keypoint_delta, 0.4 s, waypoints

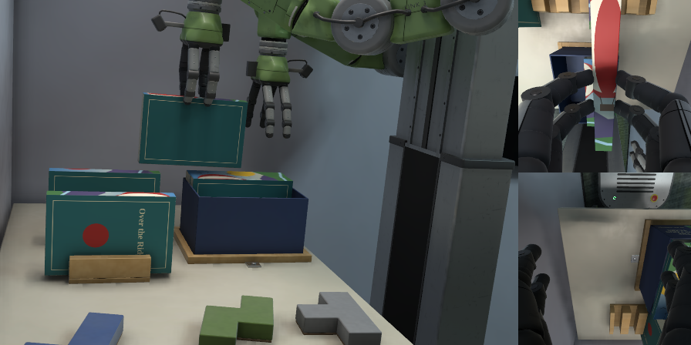R 30 168 1371, 0 100 0, 32 0 -95, 126, tips 18 -74 147, 18 74 147, -18 74 147, -18 -74 147. L -105 101 1178, -2 100 0, -28 -1 96, 17, tips 19 16 146, 18 -17 146, -18 -17 146, -18 17 146. Camera 372, 2 19 98, 100 -9 0

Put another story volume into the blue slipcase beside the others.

R501499500500500499500501499 L611502470500500483492499511t500473485i500538478m500538477r500464478
